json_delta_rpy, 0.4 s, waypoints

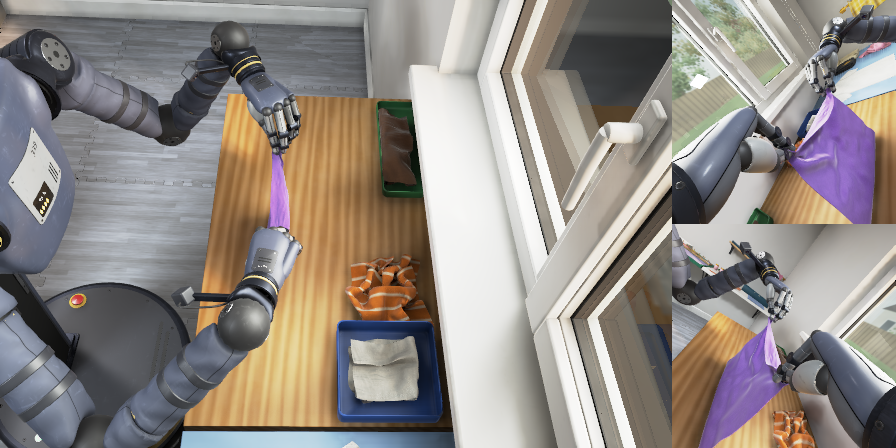R 514 -83 966, 11 54 -83, 16 82 55, 0, tips 10 53 122, 20 42 122, 0 56 127, -11 43 119, -27 49 110. L 512 141 992, 30 -43 -85, -49 70 -53, 0, tips 13 -46 123, 22 -51 126, 9 -54 128, -11 -43 120, -28 -49 109. Base. Camera 577 -668 1846, 4 59 -80, 100 0 5

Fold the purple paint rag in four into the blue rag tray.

{"right": {"position": {"x": -63.2, "y": -1.0, "z": 20.7}, "rotation": {"roll": -3.4, "pitch": 0.7, "yaw": 3.4}, "thumb": {"thumb_x": 9.8, "thumb_y": 29.8, "thumb_z": -18.4}, "index": {"index_x": -1.7, "index_y": -14.1, "index_z": -8.0}, "middle": {"middle_x": 4.8, "middle_y": -16.2, "middle_z": -8.0}, "ring": {"ring_x": -0.4, "ring_y": -0.6, "ring_z": -0.4}, "little": {"little_x": 0.1, "little_y": 0.8, "little_z": 0.0}}, "left": {"position": {"x": -63.8, "y": -0.5, "z": 20.2}, "rotation": {"roll": 2.8, "pitch": 2.2, "yaw": -11.0}, "thumb": {"thumb_x": 7.4, "thumb_y": -35.0, "thumb_z": -20.9}, "index": {"index_x": -3.7, "index_y": 23.9, "index_z": -12.0}, "middle": {"middle_x": -4.0, "middle_y": 15.6, "middle_z": -8.7}, "little": {"little_x": 0.0, "little_y": 0.1, "little_z": 0.0}}, "base": {"forward": 0.1, "left": 0.0, "turn_left": 0.0}}
